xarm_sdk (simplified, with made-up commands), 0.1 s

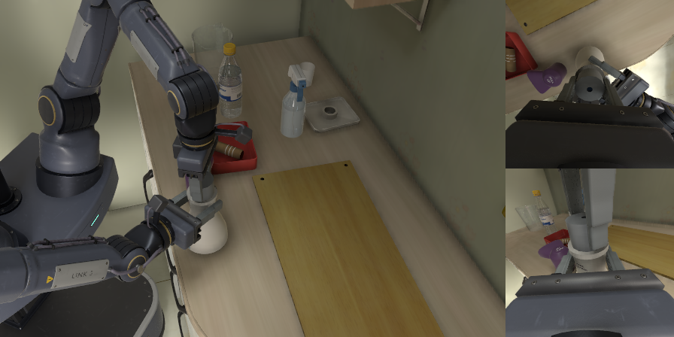R 461 99 120, 27 95 -16, 96 -27 0, 53. L 459 92 171, 0 0 -100, 17 -99 0, 49. Base. Camera 801 -516 918, -25 66 -71, 93 37 2
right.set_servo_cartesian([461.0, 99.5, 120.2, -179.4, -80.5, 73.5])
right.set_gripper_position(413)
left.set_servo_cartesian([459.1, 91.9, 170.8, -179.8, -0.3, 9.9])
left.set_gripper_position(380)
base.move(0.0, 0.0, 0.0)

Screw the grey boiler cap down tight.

right.set_servo_cartesian([460.6, 100.2, 120.5, -179.3, -80.5, 74.7])
right.set_gripper_position(338)
left.set_servo_cartesian([458.5, 91.7, 171.1, -179.8, -0.3, 8.5])
left.set_gripper_position(511)
base.move(0.0, 0.1, 0.0)
